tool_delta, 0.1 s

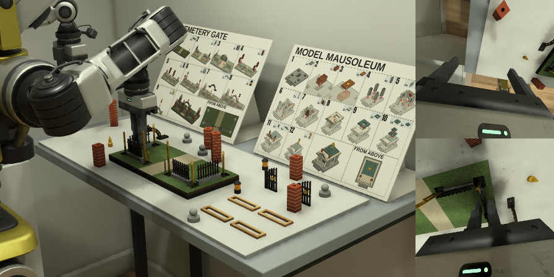R -193 561 1612, 0 100 1, -63 -1 78, 15. L -390 467 1804, 0 100 0, 63 0 -78, 110. Base. Camera 618, -1 33 94, 100 3 0

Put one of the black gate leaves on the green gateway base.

R500500496 B500500500
